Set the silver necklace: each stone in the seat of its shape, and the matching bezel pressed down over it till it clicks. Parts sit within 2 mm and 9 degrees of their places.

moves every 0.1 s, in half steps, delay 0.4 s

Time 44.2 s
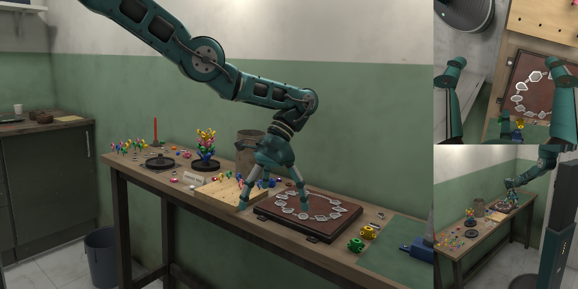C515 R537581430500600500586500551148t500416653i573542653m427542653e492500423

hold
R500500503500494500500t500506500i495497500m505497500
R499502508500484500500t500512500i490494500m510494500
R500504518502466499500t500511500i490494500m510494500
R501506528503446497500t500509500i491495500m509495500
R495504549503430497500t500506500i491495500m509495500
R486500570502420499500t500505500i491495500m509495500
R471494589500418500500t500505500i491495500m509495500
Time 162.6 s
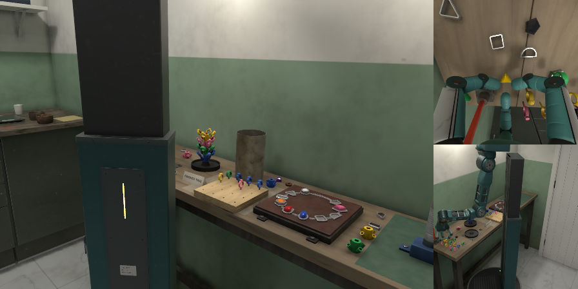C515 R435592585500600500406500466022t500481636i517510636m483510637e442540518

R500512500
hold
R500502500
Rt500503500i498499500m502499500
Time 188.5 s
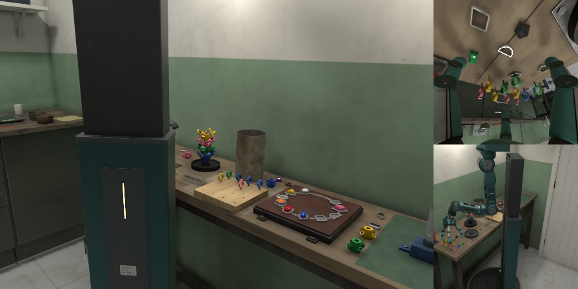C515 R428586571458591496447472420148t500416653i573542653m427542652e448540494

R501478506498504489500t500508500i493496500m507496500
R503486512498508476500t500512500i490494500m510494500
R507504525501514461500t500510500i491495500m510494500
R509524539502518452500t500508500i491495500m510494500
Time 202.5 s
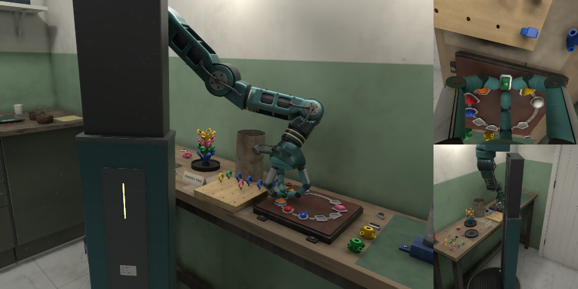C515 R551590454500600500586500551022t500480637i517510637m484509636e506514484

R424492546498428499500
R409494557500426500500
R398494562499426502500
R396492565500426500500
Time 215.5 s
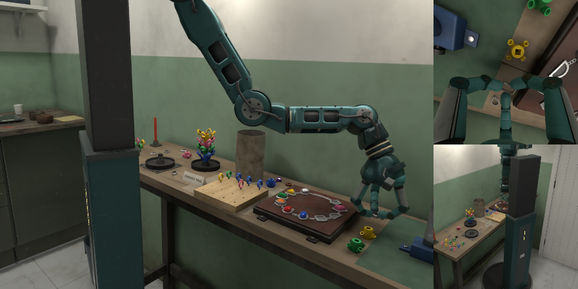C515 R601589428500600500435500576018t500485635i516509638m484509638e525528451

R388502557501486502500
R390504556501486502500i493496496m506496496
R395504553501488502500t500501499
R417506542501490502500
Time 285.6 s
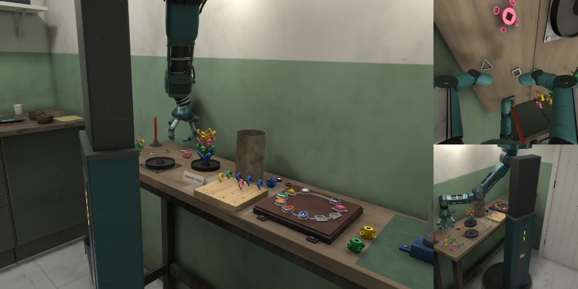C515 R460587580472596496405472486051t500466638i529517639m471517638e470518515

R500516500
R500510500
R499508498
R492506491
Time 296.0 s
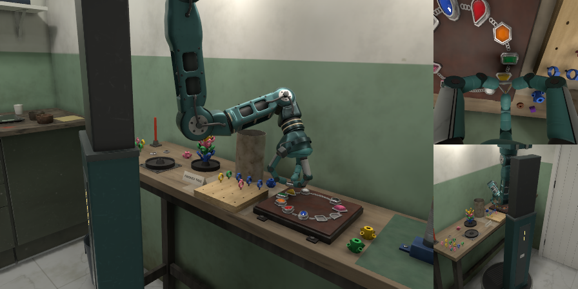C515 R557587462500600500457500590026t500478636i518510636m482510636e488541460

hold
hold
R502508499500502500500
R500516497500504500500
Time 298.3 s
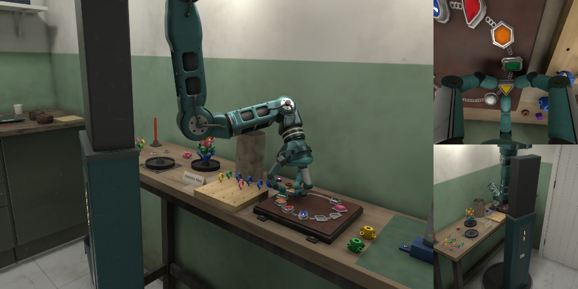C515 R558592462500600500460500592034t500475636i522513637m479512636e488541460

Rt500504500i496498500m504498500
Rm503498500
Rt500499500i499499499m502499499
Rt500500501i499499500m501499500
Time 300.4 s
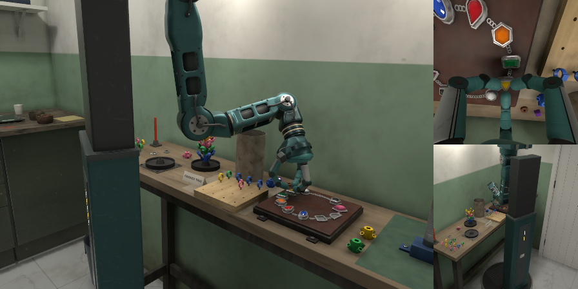C515 R558590462500600500460500592019t500482637i515509636m485509637e488541460

R498530501t500499501m500500501
R498532501t500500501i499500501m501499501
hold
hold
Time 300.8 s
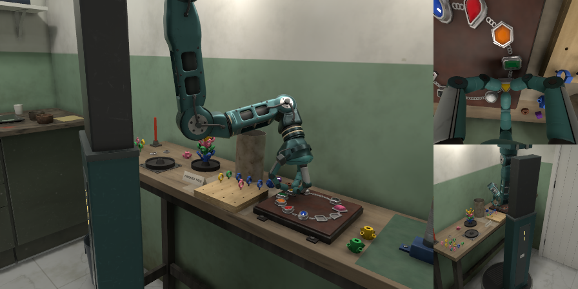C515 R558591462501600500460500592019t500483635i516509635m485509635e488541460

R500508500
R500490500t500498502i500500502m499500502
R500474503500494503500t500496502i503502502m497502502
R498456507502486499500m496502501
R493430522505474496500t500492501i508504501m492505501
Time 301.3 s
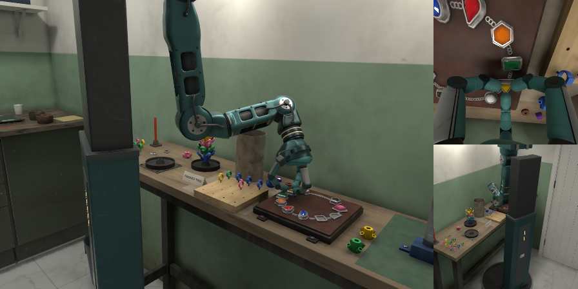C515 R558592462501600500460500592019t500482634i516509634m485509634e488541460

R490408543509464495500t500488501i511506501m489507501
R485402566513460494500t500486506i514508508m486508508
R478404582515460493500t500483515i514508515m486508515
R466414592515460490500t500482514i513508512m487508512
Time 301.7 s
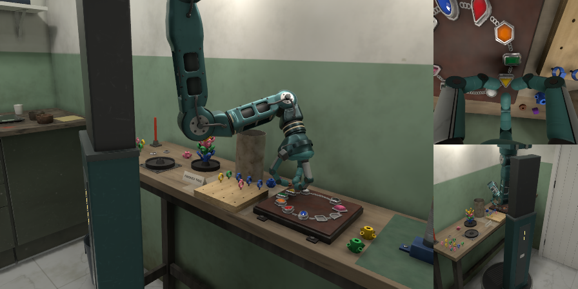C515 R558586463500600501455499589024t500479636i517510636m483510636e487541460

R453426599511458488500t500482509i516509508m484509508
R434444601507456486500t500485502i517510503m484509503
R422460602504454486500t500484500i518510502m483510502
R410478598498452489500t500481499i517510500m484510500
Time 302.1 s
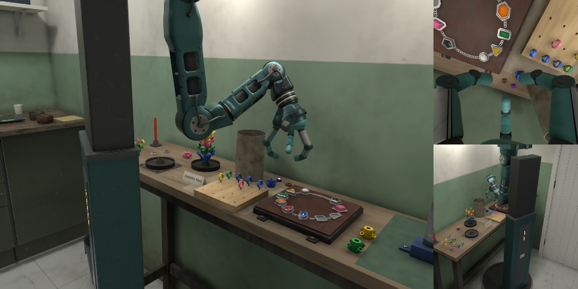C515 R554563478505599511429496570063t500460648i534520648m465520648e488541462

R402492592494452490500t500482500i516509500m484509500
R394502586494452490500t500482500i516509499m484509499
R389508580494452490500t500490501m488507500
R387510574494454490500t500491500
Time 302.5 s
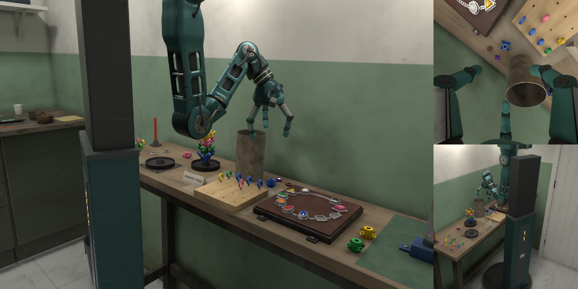C515 R542552498510598516412502547101t500442653i552530653m449529653e485541463

R383510569495454491500t500496500i502501500m498501500
R380510566497456490500t500498500
R379514562495458488500t500501500
R377520556492460488500
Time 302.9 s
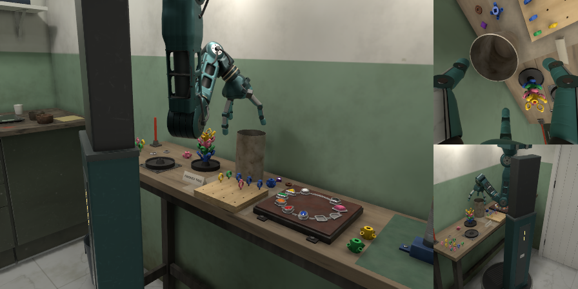C515 R519552517514598515401512512147t500419653i571541652m429541653e481541462

R376524552491462489500
R375532547490466488500
R375540542487470488500
R376552540485476489500
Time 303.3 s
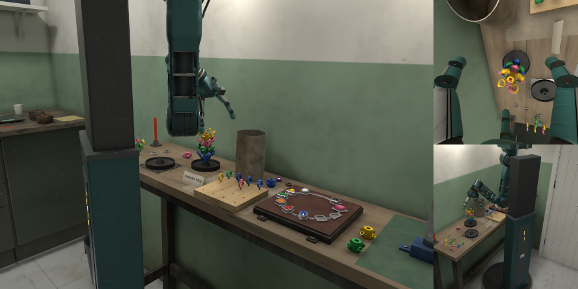C515 R494554531518597516405521479148t500416653i573542652m427542653e478541466

R382560541485480489500
R392568543488484489500
R404572545491490492500
R430562542
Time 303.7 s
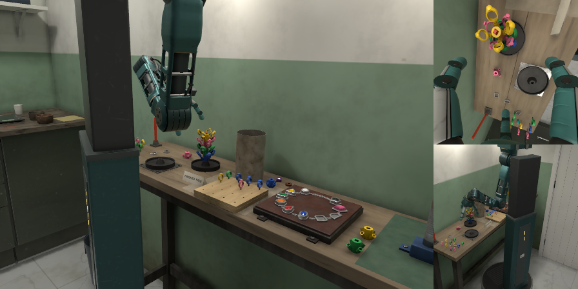C515 R467560541524596512416527453148t500416653i573542652m427542653e470539475

R455546534498498501500
R476528521
R491514511501500502500
R497506505
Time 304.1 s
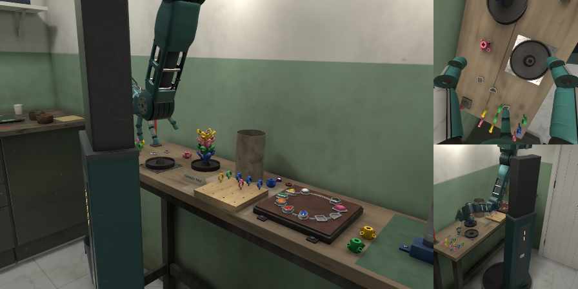C515 R444574550532595506425529441148t500416653i573542652m427542653e455532487

R498502501
hold
hold
hold
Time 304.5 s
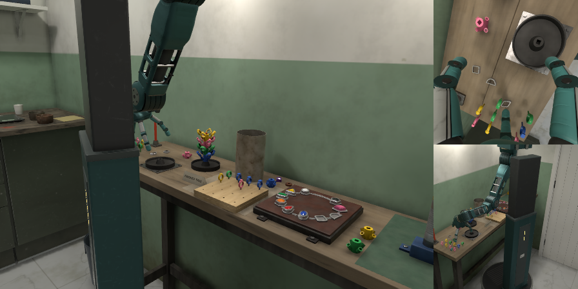C515 R437581555532595505425528440148t500416653i573542652m427542653e450528492

hold
hold
hold
hold
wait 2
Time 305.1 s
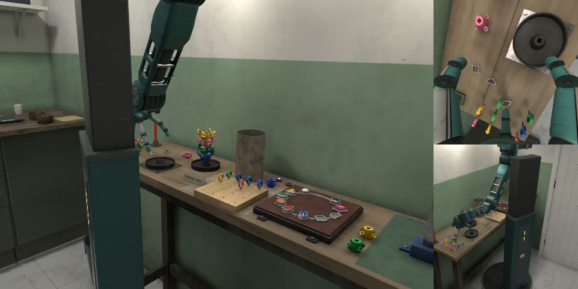C515 R437582555531595506425528440148t500416653i573542652m427542653e450528492

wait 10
R501508502
R501516502
R501520504
R501524504
R503522503
R503516503
R500510503
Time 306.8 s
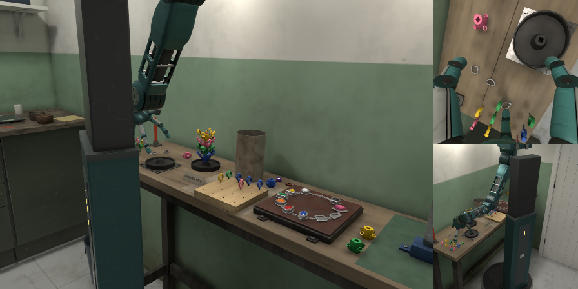C515 R437584555532595505425528440148t500416653i573542652m427542653e449528492

R500508500
R498504491
R497502479
R499500474
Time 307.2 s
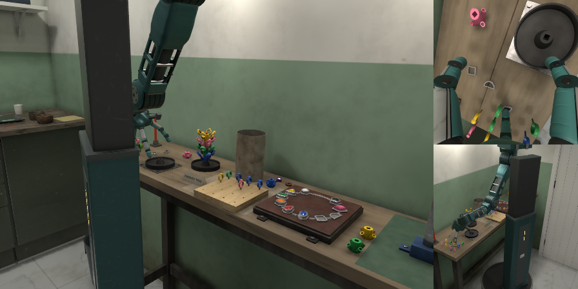C515 R438588556532595505425528440148t500416653i573542652m427542653e449527493

R503500473
R506500476
R507500478
R507500478
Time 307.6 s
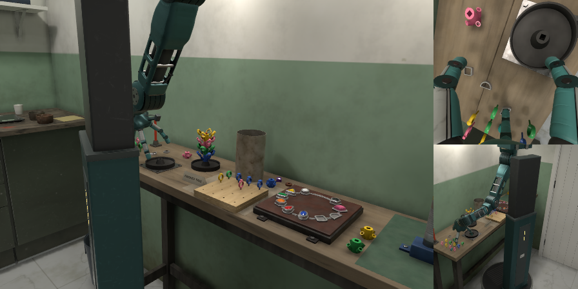C515 R437589553531595506425528440148t500416653i573542652m427542653e449528492

R509500477
R509500477
R506500476
R506500476
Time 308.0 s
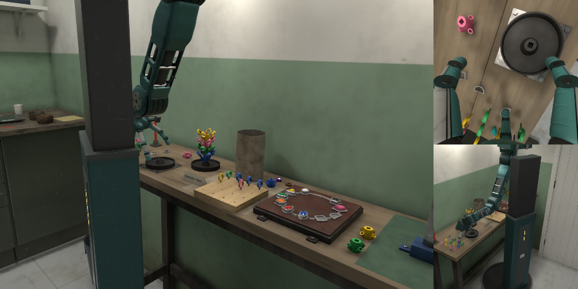C515 R438589548531595506425528440148t500416653i573542652m427542653e452531488

R503500476
R500500476
R498500476
R495500475
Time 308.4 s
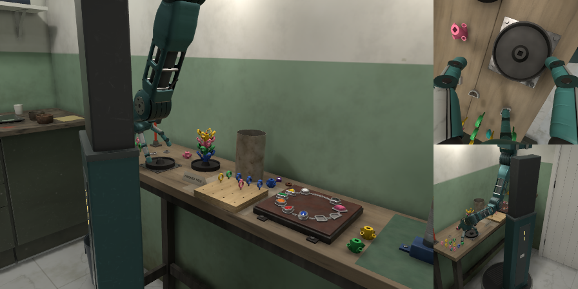C515 R440589543531595506425528440148t500416653i573542652m427542653e455533483

R493500477
R493500477
R495500478
R497500487
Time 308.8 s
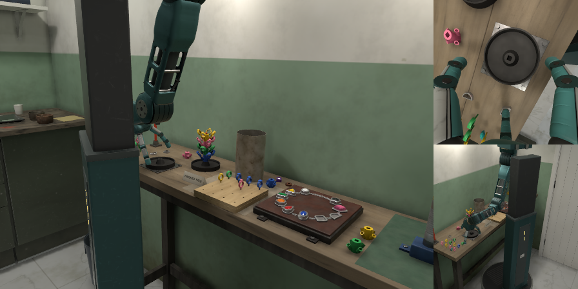C515 R440589538531595506425529441148t500416653i573542652m427542653e457535480

hold
R499494498
R499488498
R497478497
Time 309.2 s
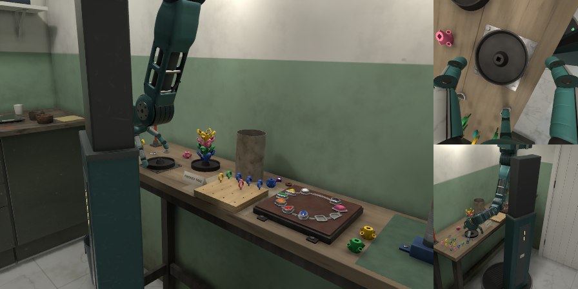C515 R438589533531595506425529440148t500416653i573542652m427542653e458536477

R499472496
R499474496
R499478496
R500486497
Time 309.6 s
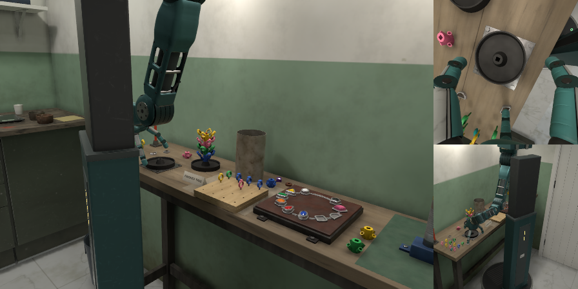C515 R438587533532595506425528440148t500416653i573542652m427542653e458536477

hold
hold
hold
R493504504498498504500t500505500i495497500m505497500
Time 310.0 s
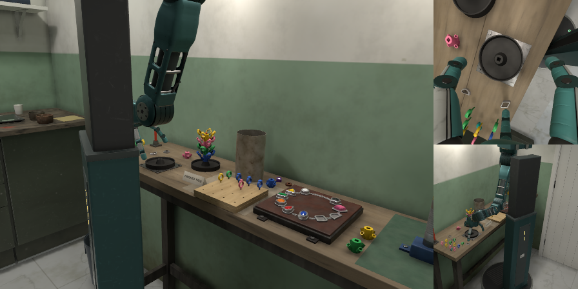C515 R438582532531595506425528440148t500416653i573542652m427542653e458536476

R484508509498496513500t500511500i490494500m510494500
R478514514494494526500t500511500i489494500m510494500
R469520519492490536500t500509500i490494500m509495500
R455528528493486535500t500506500i490494500m509495500
R446532533494482526500t500505499i490494500m509495499
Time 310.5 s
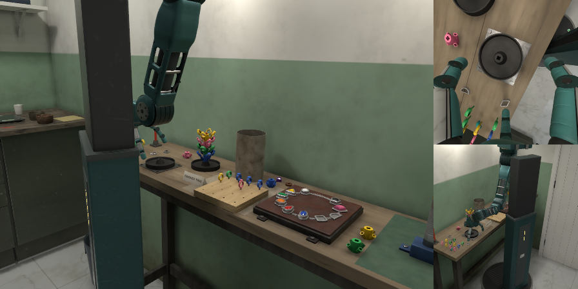C515 R437582532529596505425526439145t500419653i570540653m430540653e458536477

R448530529496484517500t500505499i490494500m509495499
R460522521499488508500t500507500i490494500m510494500
R476512512500492503500t500508500i490494500m511494500
R491504505t500509500i490494500m511494500
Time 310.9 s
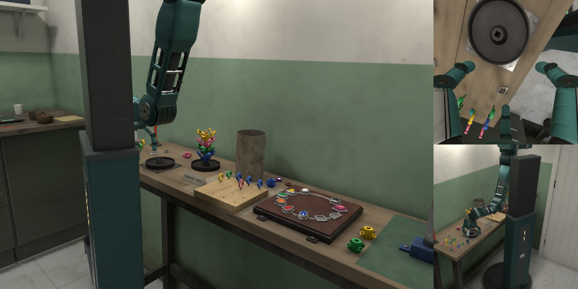C515 R428588537506600501427505432117t500431653i556533653m443533653e459536478

Rt500508500i490494496m510494498
R502500499t500508500i490494491m510494492
Rt500508500i490494487m510494489
Rt500510499i490494488m511494487
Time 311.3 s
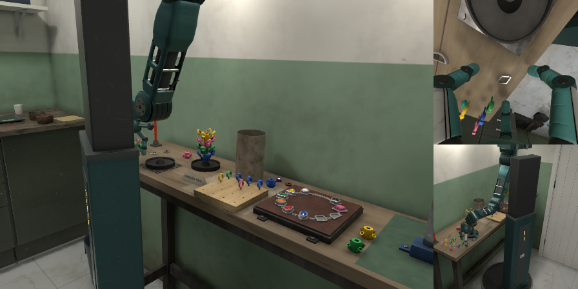C515 R420592541500600499432500426092t500440653i544526652m455526652e456534482

Rt500512493i490494492m510494491
Rt500512489i491495496m509495495
Rt500512486i497499499m504498498
Rt500512490i497498500m504498499
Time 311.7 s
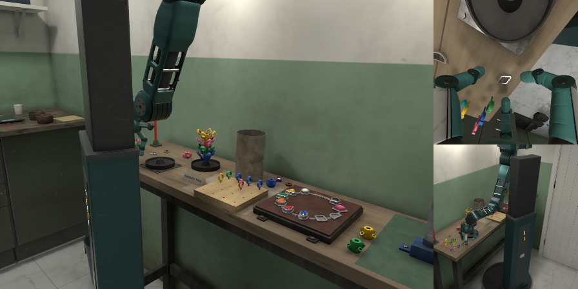C515 R420592541500600500432500426065t500450653i531518642m468518643e456534482

Rt500509495m502499500
Rt500507498m502499500
Rt500499502
Rt500494502i498499499m502499499
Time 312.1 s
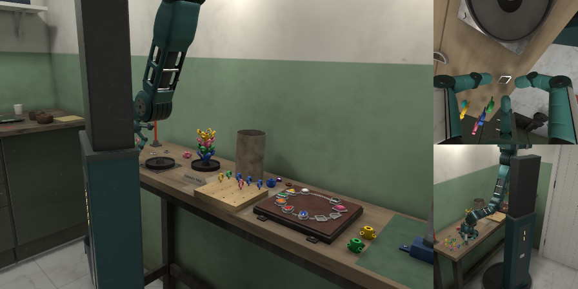C515 R420592541500600500432500426040t500467640i522513636m477513636e456534482

Rt500502500i500500499m501500500
Ri501500500
hold
hold
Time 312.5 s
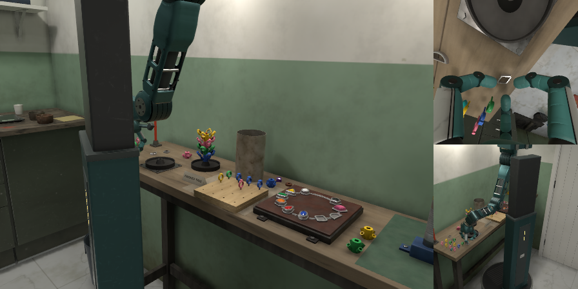C515 R420592541500600500432500426034t500473638i521512637m479512636e456534482

hold
hold
hold
hold
hold
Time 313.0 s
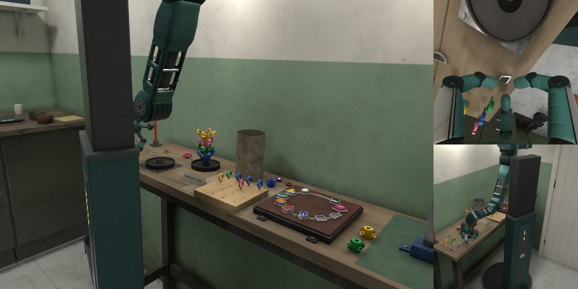C515 R420592541500600500432500426031t500476637i521512636m480512636e456534482

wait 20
R500514500
R500526500
R499530498
R499528498
R500520500
R500510500
R500504500
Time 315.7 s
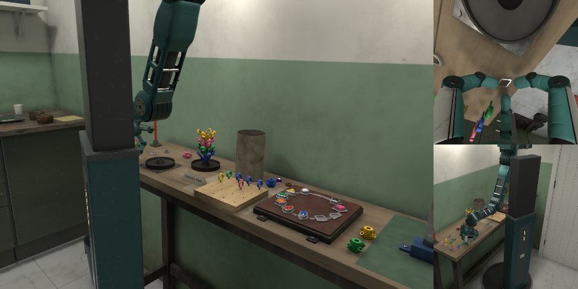C515 R420595541500600500432500426031t500476637i521512636m480512636e455534482

hold
hold
Rt500505499i496498500m504498500
hold
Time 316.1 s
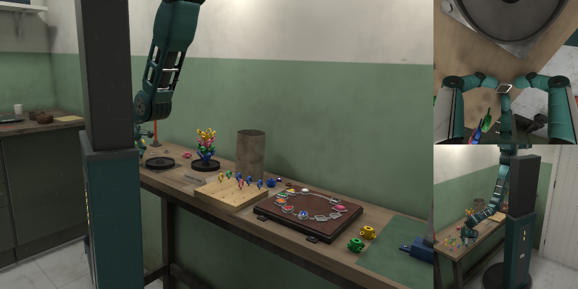C515 R420599541500600500432500426031t500476637i521512636m480512636e455534482

Ri496498500m504498500
Rt500503500i496498500m504498500
Rt500503500i496498500m504498500
Rt500499500i499500500m501500500
Rt500500499i497498498m503499498
Rt500502498i496498497m504498497
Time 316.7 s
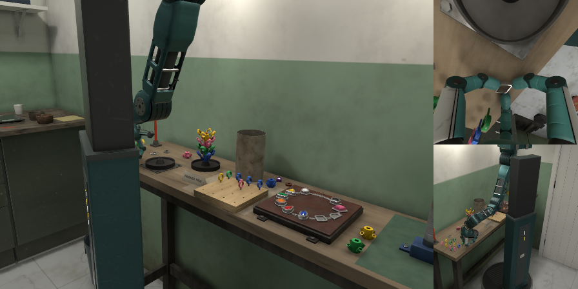C515 R420599541500600500432500426023t500480636i518510636m483510636e455534482

hold
Rt500503499i496497498m504497498
hold
hold
R502490499t500503498
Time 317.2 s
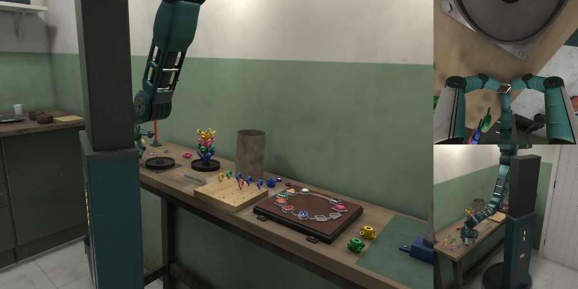C515 R420599541500600500432500426020t500480636i516509636m485509636e455534482

R503476497
R510460494501504502500
R524452482501508502500
R553456460501516504500
R581468438502524506500
R598480426502530506500
